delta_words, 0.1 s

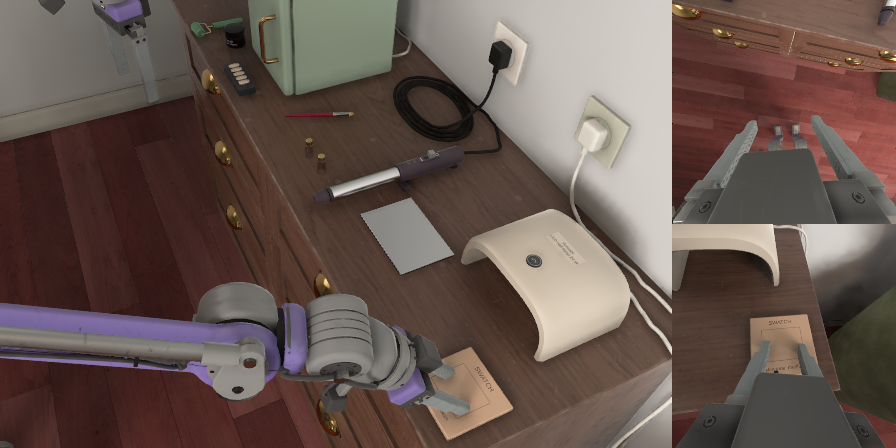R 159 713 365, 63 76 16, 24 0 -97, 40. L -296 539 784, 0 100 0, 65 0 -76, 80. Camera 735, 1 74 67, 100 -1 0

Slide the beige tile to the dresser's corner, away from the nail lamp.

R right 1 down 4 near 4 tipaway 0 open 1 L right 1
